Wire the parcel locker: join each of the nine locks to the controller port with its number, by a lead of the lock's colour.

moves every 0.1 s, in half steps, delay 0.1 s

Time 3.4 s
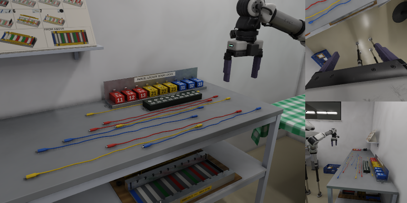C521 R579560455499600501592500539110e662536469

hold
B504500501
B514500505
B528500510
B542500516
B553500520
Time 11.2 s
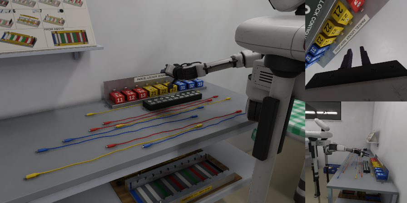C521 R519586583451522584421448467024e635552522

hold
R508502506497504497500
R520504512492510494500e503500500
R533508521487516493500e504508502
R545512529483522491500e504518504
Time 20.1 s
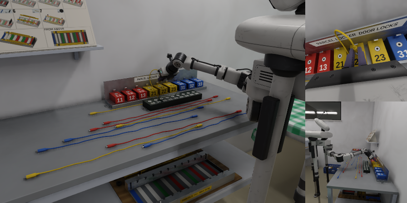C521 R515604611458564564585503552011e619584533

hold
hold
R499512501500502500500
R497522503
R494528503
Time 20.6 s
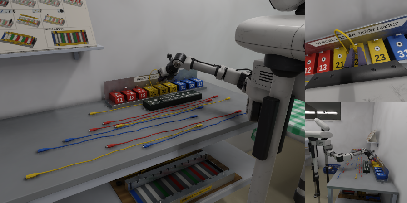C521 R514606611459564565586503552011e618586533

R497524503
R499524501
R500524500
R500526500
R500528500
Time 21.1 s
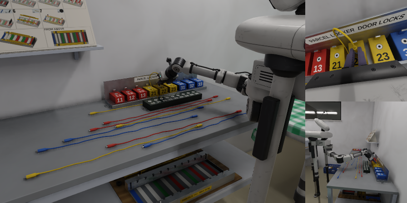C521 R514610611458563565586503552011e618589533

R500526500
hold
R500512500e499492501
R500506500
R500502500
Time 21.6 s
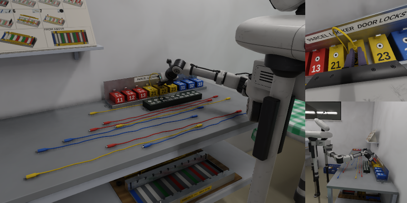C521 R514611611458563565585503552011e618589533

R500496500
hold
hold
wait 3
R500496500500500500513
hold
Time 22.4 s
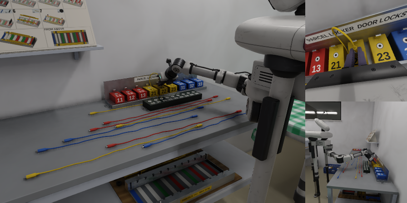C521 R514611612459565564586503552011e618588533

hold
hold
hold
hold
R503496494
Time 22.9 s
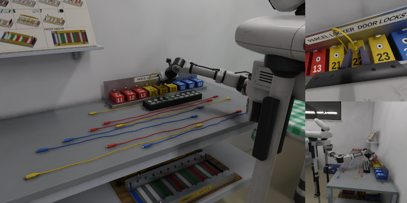C521 R514611612459565564586503552024e618588533

R510486485
R516468476496504501500
R519448474489508503500
R516430471480514505500e501456501
R515422472473518506500
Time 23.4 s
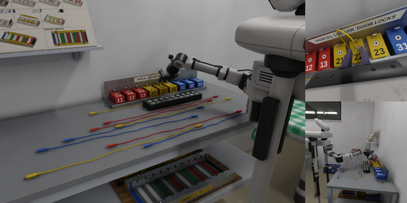C521 R518601606461568562588508547024e620583533

R506426466469520508500
R500442456466522508500e477454502
R491462445466522508500
R485478435467522509500
R478492424467522509500
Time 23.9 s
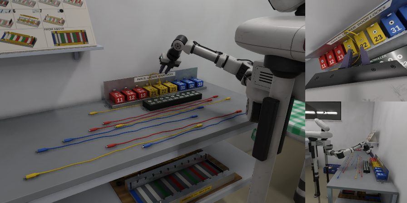C521 R517588594466581547594525525024e615573533

R474504417466522508500
R470508413467522506500e476498504
R470510413467522506500e476500504
R468508412467522509500e476502504
R468510412467522509500
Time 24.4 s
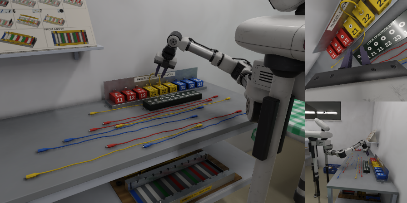C521 R510590572467590529594535498024e610574534

R467510413467520509500
R467510413466520508500
R465512417466522508500
R459512423466522508500e472516502
R454514431467522509500
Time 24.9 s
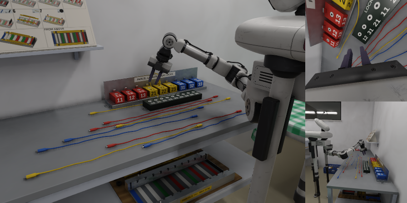C521 R501592551464593509588537470024e603578535

R448516437467522509500
R441520443467522509500
R435522452466520508500
R429526460467520506500e449528496
R424528467469522508500e451524495
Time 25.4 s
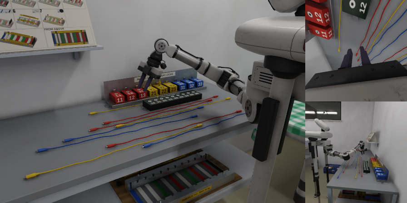C521 R486597538458590490578530445024e591585535

R419530473469522508500e451526492
R416532478467522509500
R414530480467522509500
R414530480467522509500
R414530482469522511500
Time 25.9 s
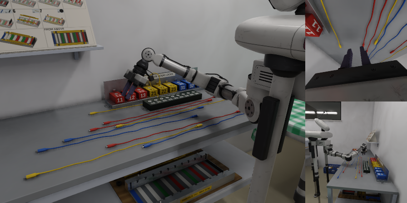C521 R465605531449582474563516424024e577593532

R410532487470522509500e444530479
R412534501472520508500e443520477
R415534521476518506500e436506476
R427534542483512505500
R442532558
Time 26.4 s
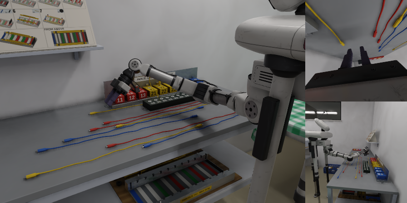C521 R444613533440572465550500414024e561597526

R459524558
R473516547
R485508531
hold
hold
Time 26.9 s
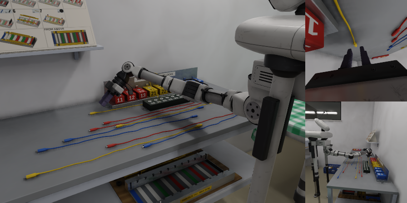C521 R437618543439571464550499413024e550592520

hold
R500500500
R500500500500502500500
hold
hold
hold
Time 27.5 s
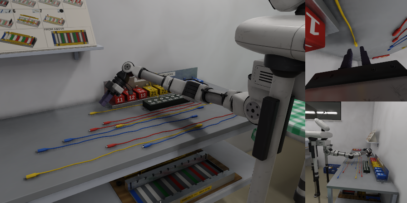C521 R437617543439571465549500413024e551593521

R487506495
R476512490
R462520481
R458524479503500500500
R461524479
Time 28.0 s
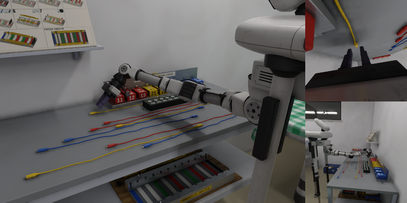C521 R431621540439571465549500413024e545592516

R471524487
R483524491
R490524496
hold
hold
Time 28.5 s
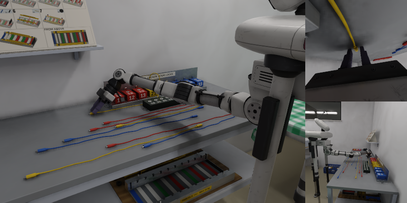C521 R426626538439571466549500413024e540593512

R500500500
R500500500500500500476
hold
hold
hold
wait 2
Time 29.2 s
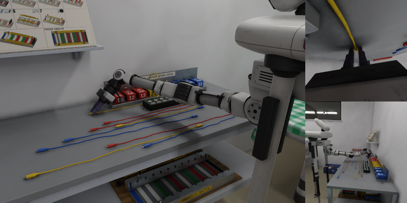C521 R426626538439571466549500413011e540593512

hold
hold
R500486500
R502468496503498500500
R510452479507494499500
R524448461513488496500e542494532
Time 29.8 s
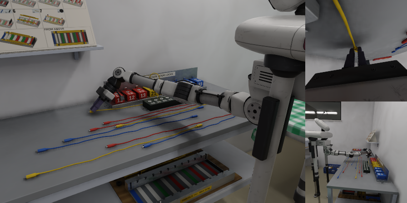C521 R427621536439572466551502414011e542591514

R540452440521482493500e556496541
R553458428527478494500e558492544
R564458439530476491500
R572456468530476491500
R575448500530476491500
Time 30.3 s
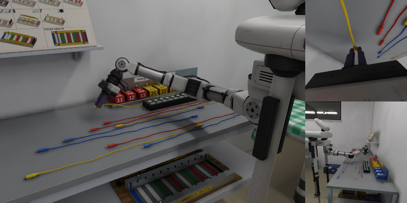C521 R440610523449582475565518426011e556588524

R580446523530476491500
R584442539530476491500
R585442549531476492500e552452522
R586440553531476492500e556444521
R586442553531476489500
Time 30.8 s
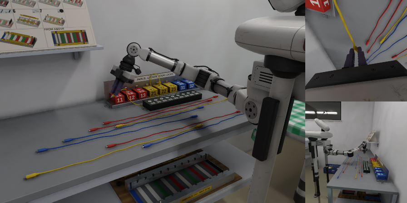C521 R461596532459590489580530448011e569578530

R586442553531476489500
R586450553531476492500
R586454556531478492500
R588460557530478491500e566466509
R589466559531478489500e572468506
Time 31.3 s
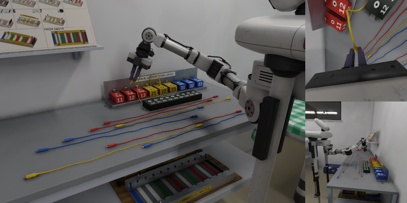C521 R483583546466594507590535474011e584569533

R591472560531476492500e575480506
R592480562531476492500e581490503
R593486563531476492500e586494501
R595492565533478491500e586498498
R595496567530478491500e584504495
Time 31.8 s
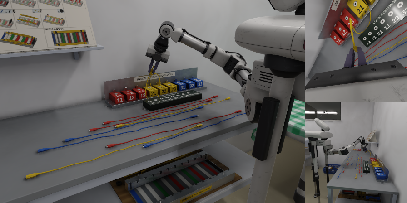C521 R506578562469591527595531503011e605566534

R595500567530478491500e589508489
R596500569531478492500
R596498566533476491500
R595498567531476492500e587518478
R593498566531478492500
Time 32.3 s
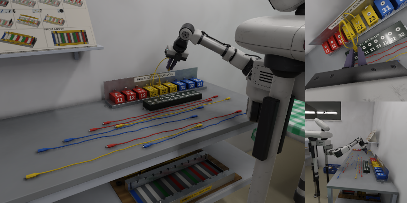C521 R530578579468584544593520530011e627569530

R595500567531478492500
R592508564531478492500
R589522562530478491500e574542465
R575552547524482494500e569554465
R557578531518488496500
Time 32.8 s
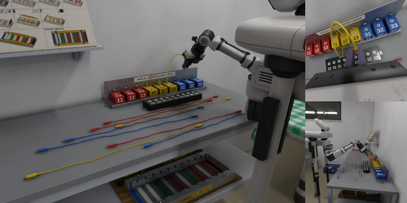C521 R553583594464573558587503549011e646579522

R531598512510492499500
R513604499e523568478
R503590494e515550483
R502572496e512536486
R501556499
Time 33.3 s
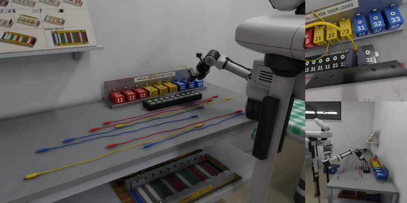C521 R557605595462570560585501553011e653595517

R500540500
R499522499
hold
hold
hold
hold
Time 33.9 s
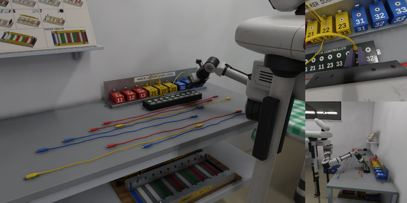C521 R557611595462571560585501553011e653598516

R500510503501500499500
R500520503
R500524503
R501520501
R501520501
R500522500
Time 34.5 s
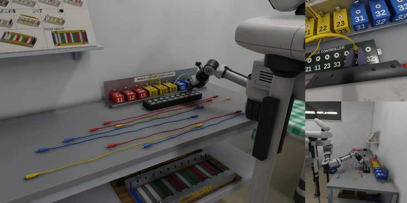C521 R557615596463570561585500553011e653601515

R500526500
R500528500
R500524500
hold
R500516500
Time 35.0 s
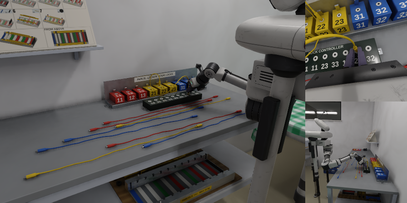C521 R557617596462568562585500553011e653603514

R500510500
R500504500
R500500500e501484504
R500498500e498488504
Re501492501
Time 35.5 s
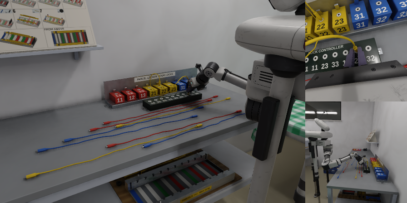C521 R557617596463570561585500553011e653601515

hold
hold
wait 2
R500498500500500500513
hold
hold
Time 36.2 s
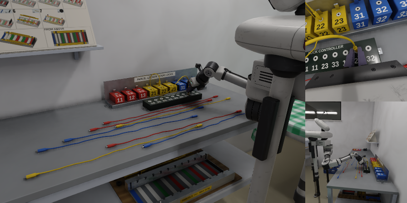C521 R557617596463570560585500553015e653601515

hold
R501500499
R506492492
R510480482500500497500
R516468471499494493500
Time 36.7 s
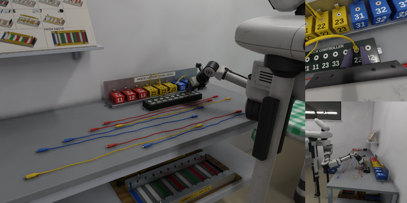C521 R558615594463571561585499553024e654600514

R519466465496488484500
R521468467495482477500
R519470468492478472500
R516474471491476470500
R516476474494476470500e500440506
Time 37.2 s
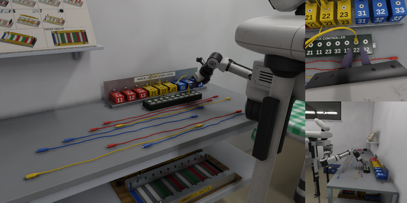C521 R563607586469580552574486565024e656589514

R518478475494476470500
R518478475492476469500
R518478478491476470500
R519480482492476472500
R523482486492476472500
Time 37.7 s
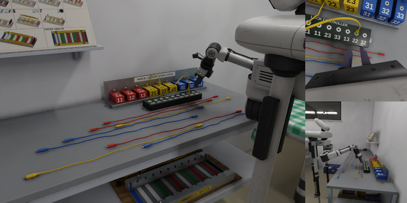C521 R567601580482589541554474580024e655576516

R523484489494476470500
R526484495492478469500
R527486499492478469500
R528488504492476469500e484460504
R528490506494476470500e482460504
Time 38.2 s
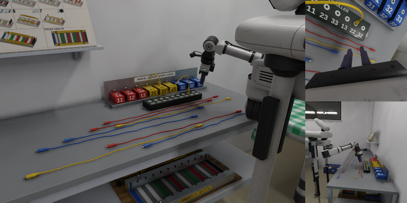C521 R574598579498594533528468591024e651566517

R531490512494476470500
R532492516494478470500
R532494519492476472500
R531496521494476470500
R531498521494476470500
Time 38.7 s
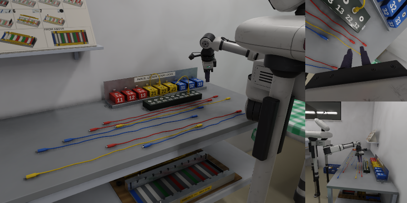C521 R581596583516594529500470596024e647559518

R528500520492478469500
R525506520492478469500
R521510522494476470500
R519514523494476470500e479482507
R518516522494476470500
